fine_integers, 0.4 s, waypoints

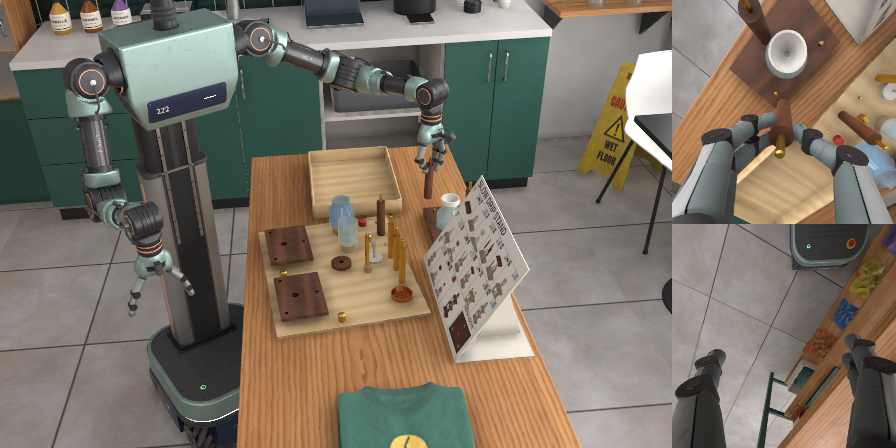R 457 -274 116, 0 0 -100, 0 100 0, 126, tips 0 -75 146, 12 74 147, -12 74 147. L 446 588 189, 0 -1 -100, 18 -98 1, 15, tips 0 16 145, 12 -16 146, -12 -16 146. Base. Camera 1867 -647 1230, -71 45 -55, 56 83 -4
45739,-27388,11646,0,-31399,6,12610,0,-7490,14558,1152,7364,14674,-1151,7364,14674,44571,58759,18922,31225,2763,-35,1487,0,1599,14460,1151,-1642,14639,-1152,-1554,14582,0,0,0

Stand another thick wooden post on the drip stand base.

45678,-27453,11718,-6,-31402,-11,12610,0,-7487,14559,1151,7360,14675,-1152,7360,14675,45518,60532,15922,31346,2683,-2,45,0,-91,13747,1152,-186,14116,-1151,-207,14087,-7,-7,4
